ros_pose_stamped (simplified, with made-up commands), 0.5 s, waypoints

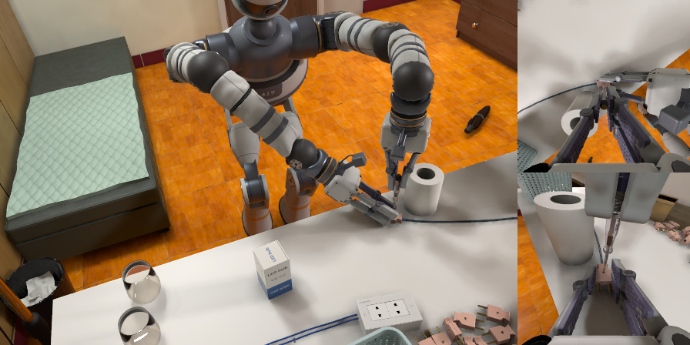R 590 140 26, 51 68 -52, 83 -54 10, 25. L 599 153 127, 0 0 -100, -61 -79 0, 10. Camera 1192 -226 766, -74 11 -66, 24 97 -11
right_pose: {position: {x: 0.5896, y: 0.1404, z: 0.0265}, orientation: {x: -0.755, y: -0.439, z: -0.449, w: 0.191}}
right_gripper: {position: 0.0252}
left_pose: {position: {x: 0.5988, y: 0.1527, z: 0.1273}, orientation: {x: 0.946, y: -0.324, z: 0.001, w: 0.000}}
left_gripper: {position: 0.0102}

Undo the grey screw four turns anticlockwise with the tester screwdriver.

right_pose: {position: {x: 0.5890, y: 0.1409, z: 0.0246}, orientation: {x: -0.756, y: -0.439, z: -0.446, w: 0.193}}
right_gripper: {position: 0.0000}
left_pose: {position: {x: 0.5985, y: 0.1537, z: 0.1168}, orientation: {x: 0.982, y: -0.188, z: 0.001, w: 0.000}}
left_gripper: {position: 0.0000}
